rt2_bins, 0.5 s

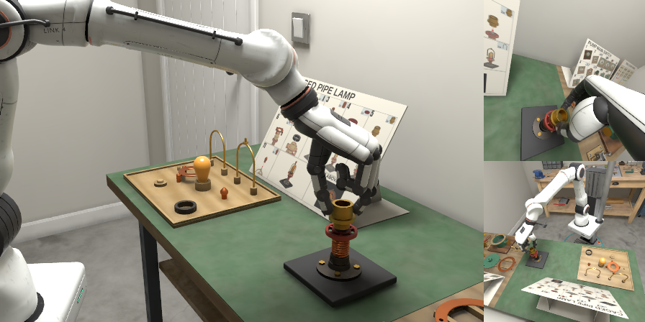R 700 -2 152, 0 0 -100, 98 -18 0, 16, tips 17 40 177, 24 93 178, 9 63 99, -14 59 89, -30 58 80. Camera 477 -853 554, 5 94 -35, 100 -6 -1

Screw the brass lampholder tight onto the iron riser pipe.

0 128 128 128 128 128 128 213 117 115 131 134 141 130 128 128 128 128 128 128 128 128 128
